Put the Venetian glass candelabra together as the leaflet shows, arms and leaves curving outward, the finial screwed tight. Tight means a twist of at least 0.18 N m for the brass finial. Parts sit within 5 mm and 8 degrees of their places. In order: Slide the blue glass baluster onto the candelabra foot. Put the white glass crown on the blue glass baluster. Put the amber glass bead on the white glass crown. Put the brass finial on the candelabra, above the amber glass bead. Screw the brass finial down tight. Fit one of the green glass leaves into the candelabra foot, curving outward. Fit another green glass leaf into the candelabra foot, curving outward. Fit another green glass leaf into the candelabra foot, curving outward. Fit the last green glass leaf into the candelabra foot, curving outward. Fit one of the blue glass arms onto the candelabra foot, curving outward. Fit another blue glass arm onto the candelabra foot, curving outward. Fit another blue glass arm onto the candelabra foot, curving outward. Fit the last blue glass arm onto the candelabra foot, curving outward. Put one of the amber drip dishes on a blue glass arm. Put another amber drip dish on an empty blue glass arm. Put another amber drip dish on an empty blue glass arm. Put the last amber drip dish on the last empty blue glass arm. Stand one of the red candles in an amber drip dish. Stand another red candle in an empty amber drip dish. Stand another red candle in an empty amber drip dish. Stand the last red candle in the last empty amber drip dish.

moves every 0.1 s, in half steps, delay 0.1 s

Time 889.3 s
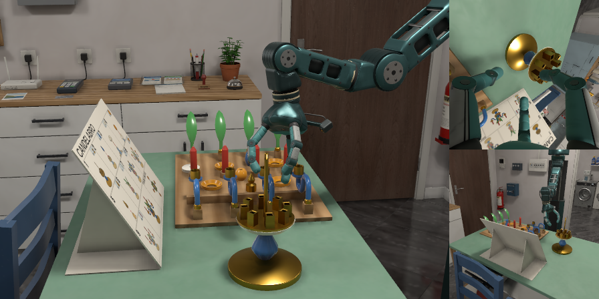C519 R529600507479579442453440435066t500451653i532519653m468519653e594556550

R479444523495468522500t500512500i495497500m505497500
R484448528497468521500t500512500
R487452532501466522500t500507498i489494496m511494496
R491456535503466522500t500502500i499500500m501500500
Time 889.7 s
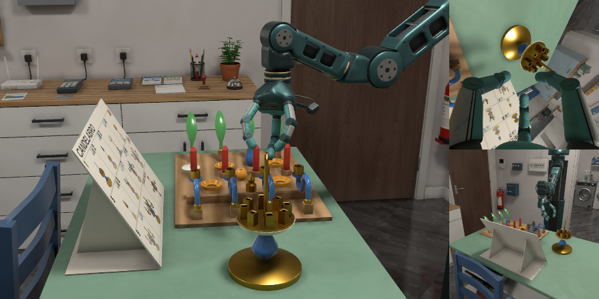C519 R525589512482574435479433429047t500466653i526515653m474515653e592555554

R494458536504466520500t500504499i497498499m503498499
R497464542506468519500t500502500i504503501m496503501
R499468543508466519500t500502500
R504472546510466518500
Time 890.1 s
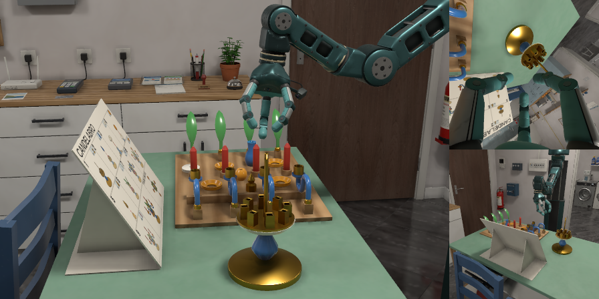C519 R524581520487574434507435425040t500470652i524514652m476514652e590555557

R507476550514466515500
R510482553515466513500
R513488557517466513500
R515494558519466510500
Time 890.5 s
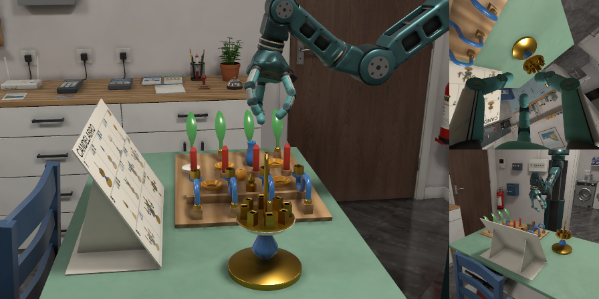C519 R525576530494579439532444424044t500470652i526515652m474515652e590555561

R519502559520466508500
R522506561520466506500
R522512561522466505500
R519516559522468505500
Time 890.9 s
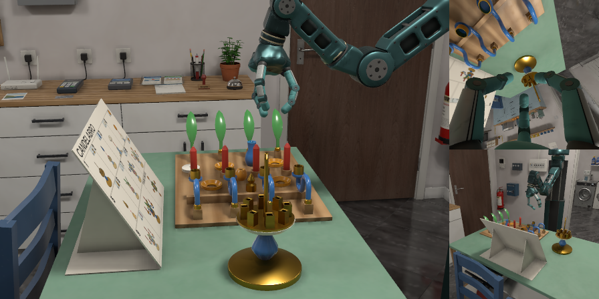C519 R530577543503587451553457427044t500470652i526515652m474515652e591557565

R511520557522470507500
R498524554523470511500
R489526552524470515500
R486532548524472517500
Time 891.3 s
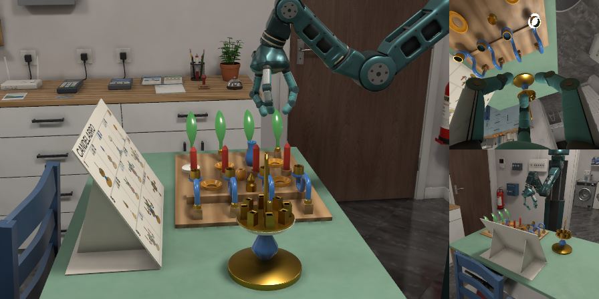C519 R531581555506594466571472435044t500470652i526515652m474515652e593560568

R486534546524474517500
R488540546524474515500
R487544542526474515500
R486550538526474517500
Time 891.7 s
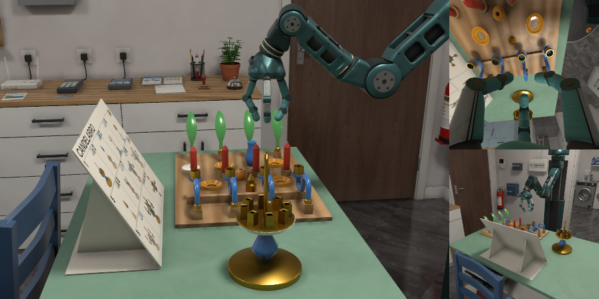C519 R528589566501599484584491447044t500470652i526515652m474515652e597565569

R488550529522478516500
R493546522517482513500
R496530511512488508500
R499514504
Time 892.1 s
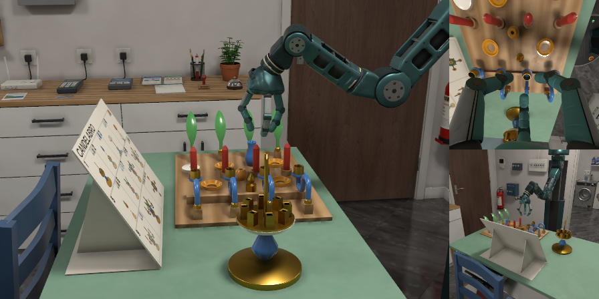C519 R526598572493600498592506460044t500470652i526515652m474515652e604571570

hold
R500500500
hold
B502500495
B508500482
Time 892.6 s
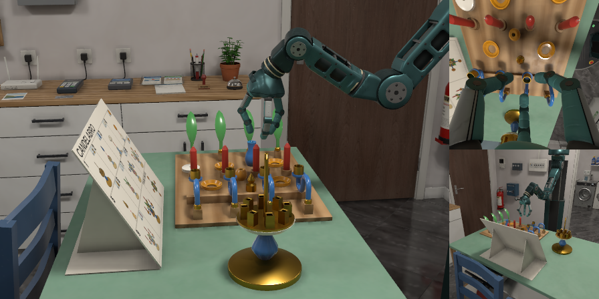C519 R526599572492600499592507461044t500470652i526515652m474515652e605572570

B516500464
R496502501 B523499447
R492504502 B527498436
R495504503 B530498430
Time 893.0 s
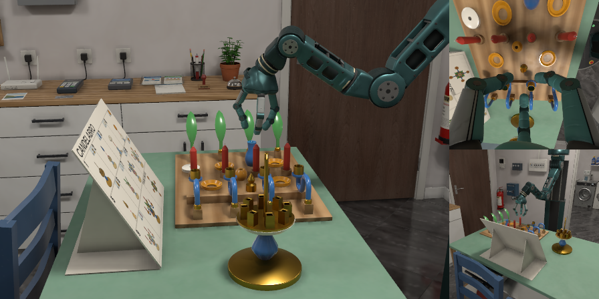C519 R521599583492600500588507454044t500470652i526515652m474515652e600572574

B530498432
B527498438
B522499449
B515499465
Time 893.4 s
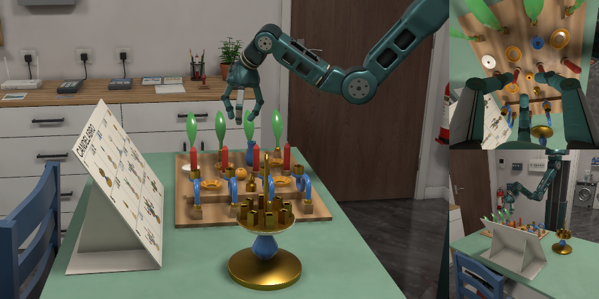C519 R512600609492600501578507437044t500470652i526515652m474515652e588572585

B508500482
R502498498
R503496495
hold
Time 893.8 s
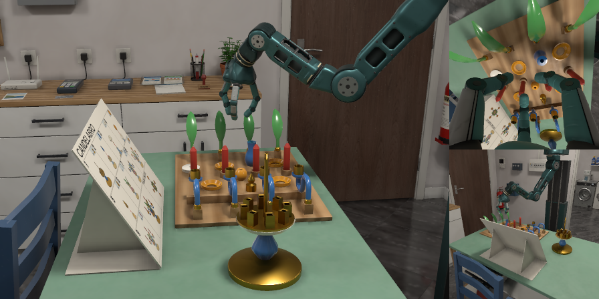C519 R510600618493600502573507432044t500470652i526515652m474515652e585572589

hold
hold
R516522507499502496500
R534544513498504492500
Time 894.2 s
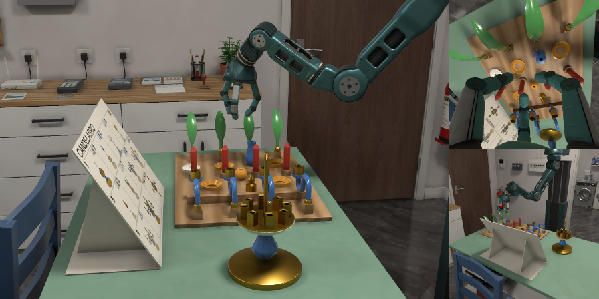C519 R510599618492600502573507432044t500470652i526515652m474515652e585572589

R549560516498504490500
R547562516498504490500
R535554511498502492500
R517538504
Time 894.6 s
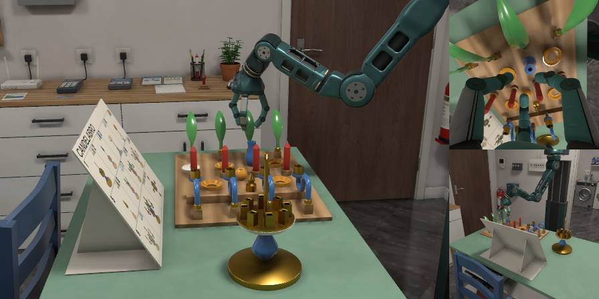C519 R519610620498600501572502430044t500470652i526515652m474515652e591576589

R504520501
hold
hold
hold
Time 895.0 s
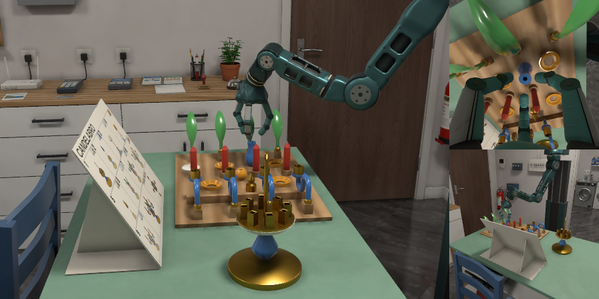C519 R521615621500600500572500430044t500470652i526515652m474515652e593577589

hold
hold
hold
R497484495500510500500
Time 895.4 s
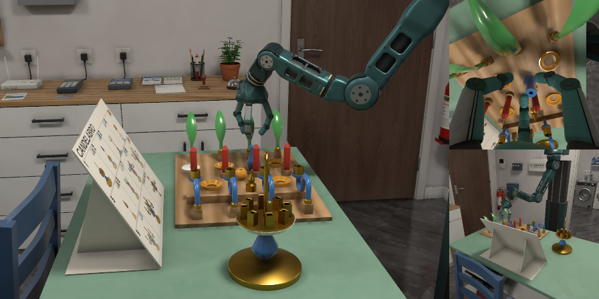C519 R521615621500600500572500430044t500470652i526515652m474515652e593577589

R493468489500518500500
R488460482500526502500
R487462478498532502500
R485464479499534504500
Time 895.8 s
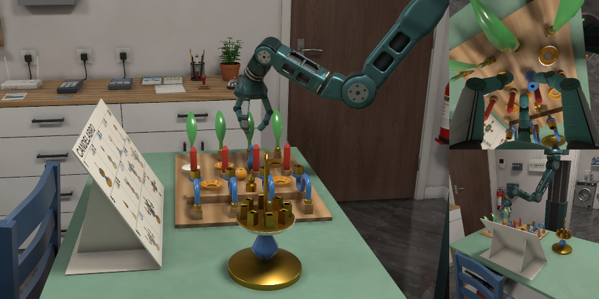C519 R520610619499600500564500423044t500470652i526515652m474515652e590576588

R483470481501534504500
R486478485501528504500
R491484488501522504500
R494490493500512502500
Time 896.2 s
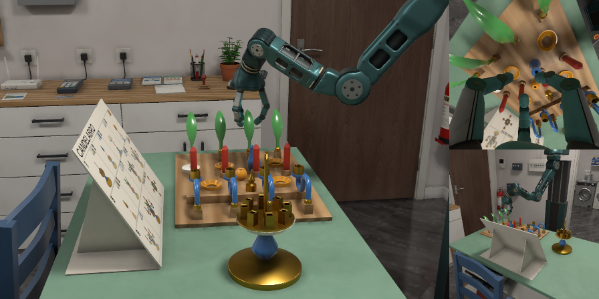C519 R517604615496600501544502410044t500470652i526515652m474515652e585573586

hold
hold
hold
R500506500
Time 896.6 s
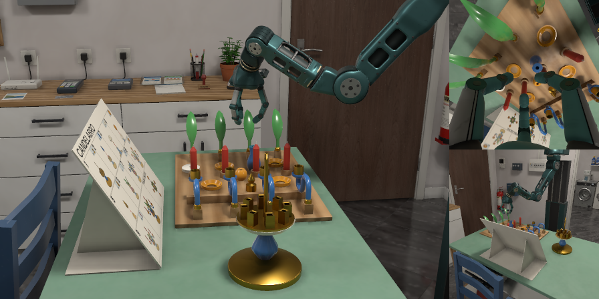C519 R516602614495600501539503408044t500470652i526515652m474515652e584572585

R500518500e502518500
R502534500e500536500
R502540500e500544500
R500530500e500532500
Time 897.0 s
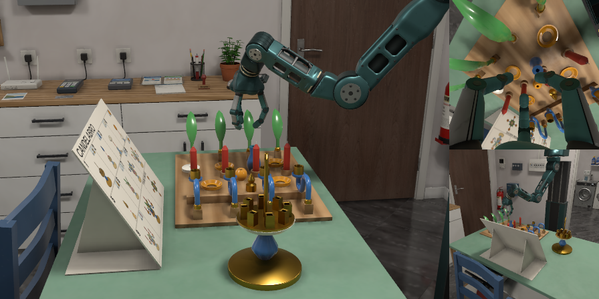C519 R516607614495600501539503408044t500470652i526515652m474515652e585576585

R498514500e500516500
hold
hold
R502500500
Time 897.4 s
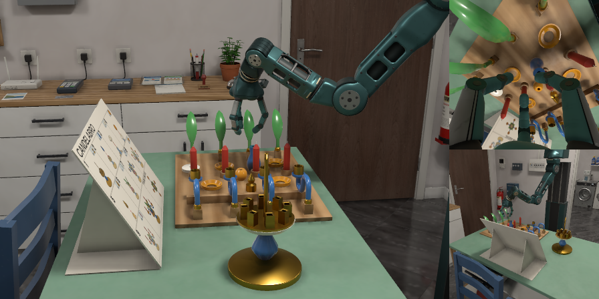C519 R516610614495600501539503408044t500470652i526515652m474515652e584580585

hold
R502502500
R511506493500506498500
R521510485499512496500
R528516479499516494500
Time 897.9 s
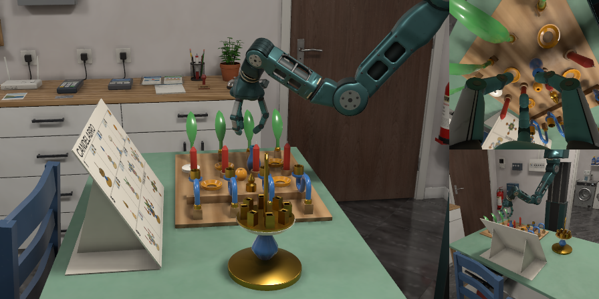C519 R517610614496600501538503408044t500470652i526515652m474515652e585580585

R528518479499516494500
R519516485499512494500
R510514492499508496500
R505510497
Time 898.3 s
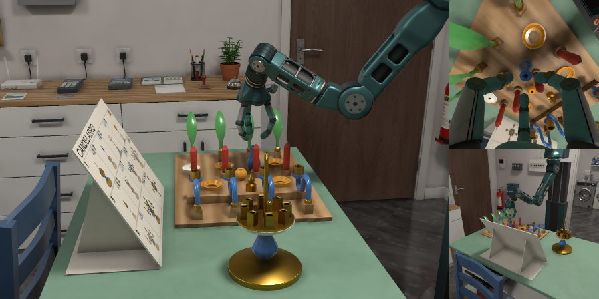C519 R522614610499600501528501404044t500470652i526515652m474515652e587582583

hold
hold
hold
hold
R498516498
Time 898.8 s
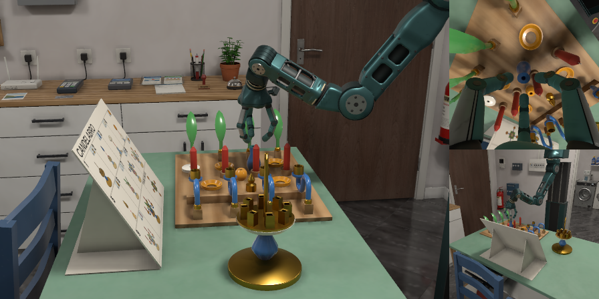C519 R523615610500600500527500404044t500470652i526515652m474515652e587582582

R498532498
R500542500
R500538500
R500530500
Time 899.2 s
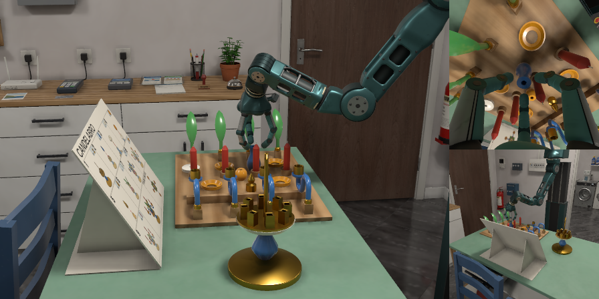C519 R522621610501600500527500404044t500470652i526515652m474515652e589583582

R500520500
R500510500
hold
R500500500
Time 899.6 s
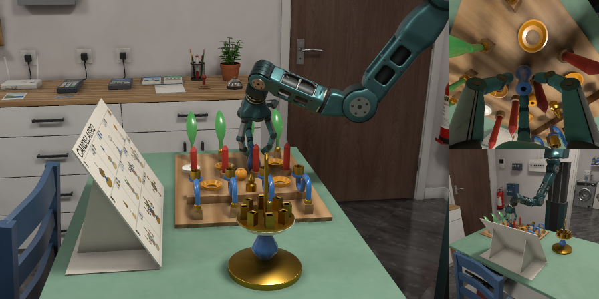C519 R522625610500600500527500404044t500470652i526515652m474515652e590584582

hold
Rt500502500i498499500m502499500
Rt500504500i496498500m504498500
Rt500504500
Rt500504500i496498500m504498500
Rt500504500i496498500m504498500
Rt500504500
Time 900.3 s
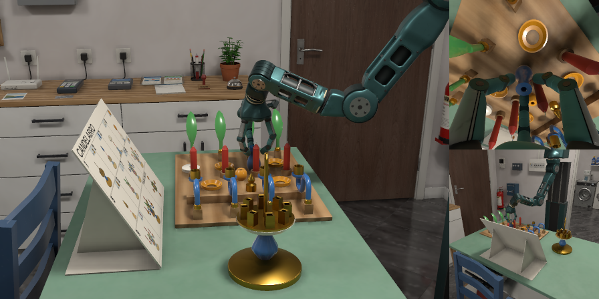C519 R522625610500600500527500404035t500474652i523513652m477513652e590584582

Rt500504500i496498500m504498500
Rt500504500i496498500m504498500
Rt500504500
Rt500504500i496498500m504498500
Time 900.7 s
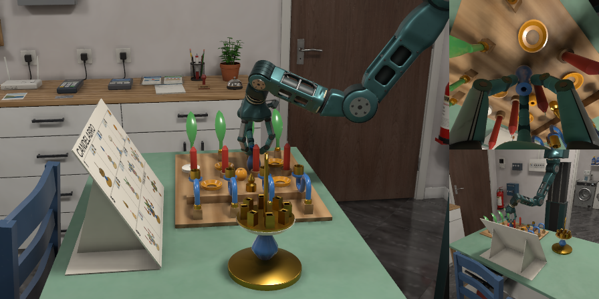C519 R522625610500600500527500404026t500479652i518511652m482511652e590584582

Rt500504500i496498500m504498500
Rt500499500i499499500m499500500
Rt500509496i489494494m511494494
Rt500518490i478487485m523487485
R500498500t500526485i470483477m531482477
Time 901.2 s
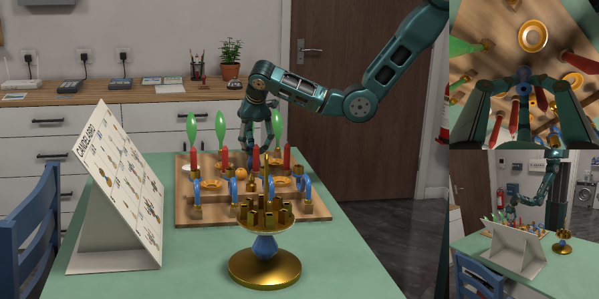C519 R522625610500600500527500404021t500481652i516509652m483510652e590584582

R500482500t500524486i471483479m529483479
R500464500500500502500
R495450505501500506500t500522487
R492440510504500507500
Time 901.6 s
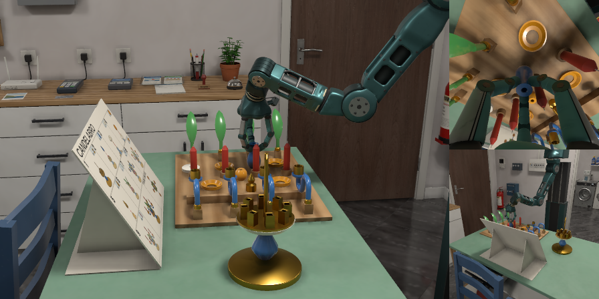C519 R522622610500600500527500404017t500484651i515509651m485509651e589584582

R483422506506498509500
R472408496506494509500
R461402474504488507500
R457408454503484503500
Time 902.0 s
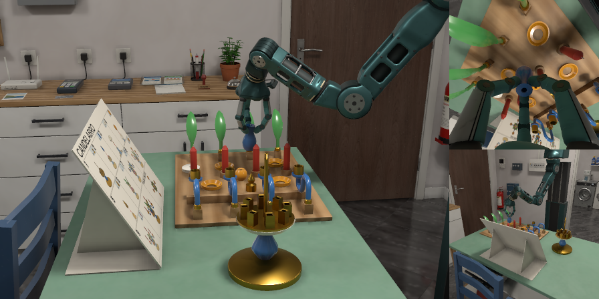C519 R519607611493600504528505404017t500484651i515509651m485509651e585581582

R455416438500482502500
R457424428500480498500
R461430419499480496500
R464436414499480496500
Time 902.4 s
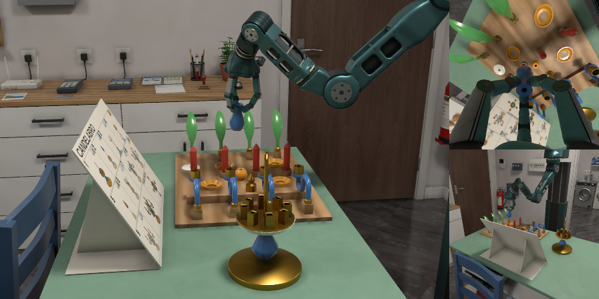C519 R510589599492600504540507409017t500484651i515508651m485509651e574572578

R470440410497478495500
R473442408497478495500
R481444404499478494500
R484446401499476494500
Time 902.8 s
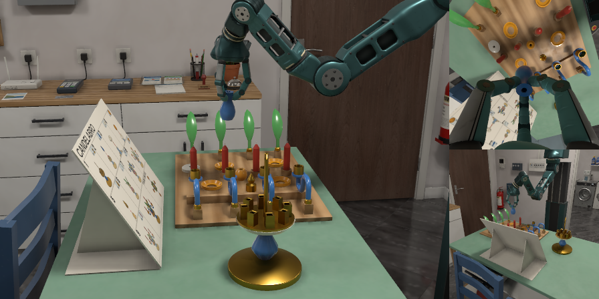C519 R503577581495600502553504416017t500484651i515508651m485509651e566562569

R489448398498476492500
R493450397499478494500
R498452398499476496500
R498452398499476496500
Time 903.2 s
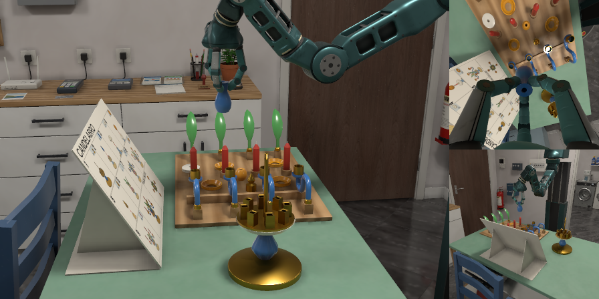C519 R501566560500600501566501425017t500484651i515508651m485509651e561552558

R502452397499476496500
R507456396500476498500
R516460396502476498500
R522462395501476496500
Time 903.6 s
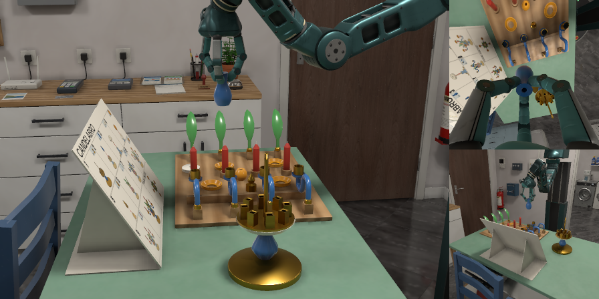C519 R501557539502600501578499438017t500484651i515508651m485509651e560542546

R528466395501476496500
R532470396499476496500t500522488i471485480m529484479
R538476397501478496500
R545482400501480496500i471485480m530484479
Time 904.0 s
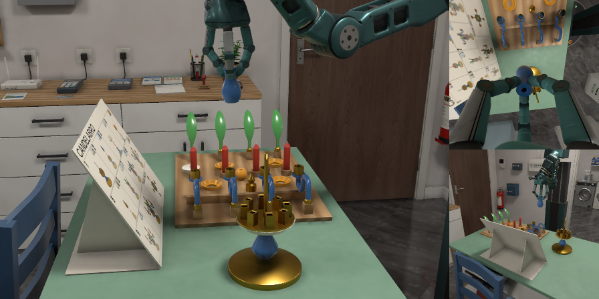C519 R506550517505600503588497452017t500484651i515509651m485509651e563534533

R553492400501480494500i471485480
R556502403499480494500i471485480m530484479
R552518404498482498500i471485480m529484479
R543532408497484505500i471485480m529484479
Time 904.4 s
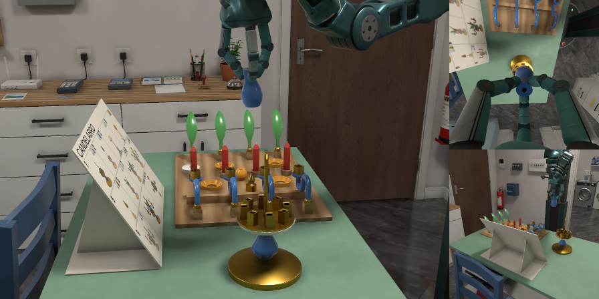C519 R516548497509600505594494466017t500484651i515509651m485509651e569529522

R528548424496488509500i471485480m529484479
R514558442492492512500i471485480m530484479
R504550464492496510500i471485480m530484479
R500532482493498506500i471485480m530484479
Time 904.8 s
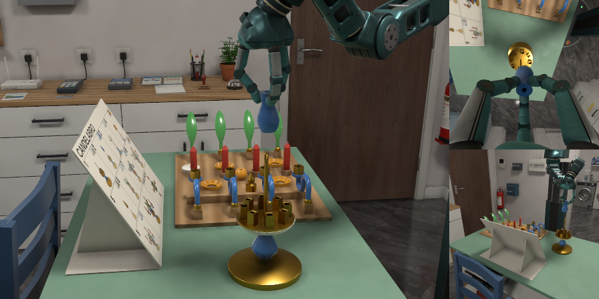C519 R523557480503600503597498474017t500484651i515509651m485509651e577534515

R497514497i471485480m530484479
Ri471485480m530484479
Ri471485480m530484479
Ri471485480m530484479
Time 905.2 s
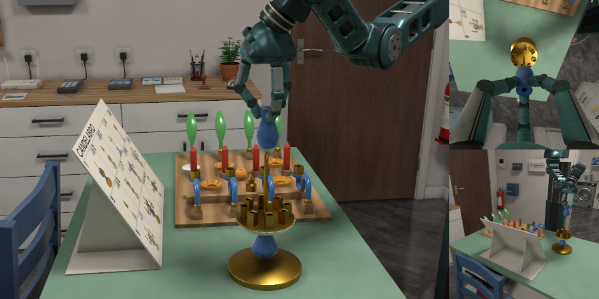C519 R522562478500600500597500475017t500484651i515509651m485509651e578537515

Ri471485480m530484479
R500498500i471485480m530484479
Ri471485480m530484479
Ri471485480m530484479
Ri471485480m530484479
R500502502498500502500i471485480m530484479
R498506502i471485480m530484479
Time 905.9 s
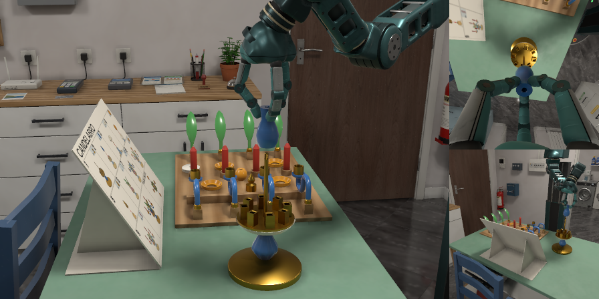C519 R522562478500600500597500475017t500484651i515509651m485509651e578537515

R498512502498500500500i471485480m530484479
R498514500i471486480m530484479
R500516502i471486480m530484479
R500514502i471486480m530484479
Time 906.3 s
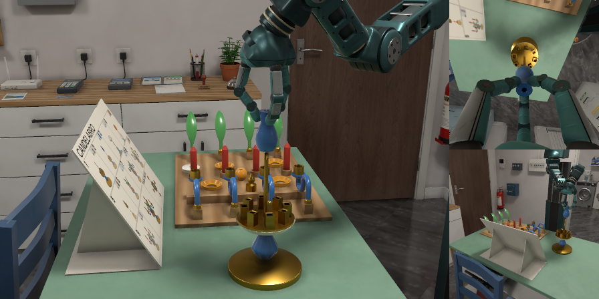C519 R522564478500600499597500475017t500484651i515509651m485509651e579540516

R500514500t500521488i471486480m530484479
R500518500i471486480m530484479
R500532500i471486480m530484479
R500544500i471486480m530484479
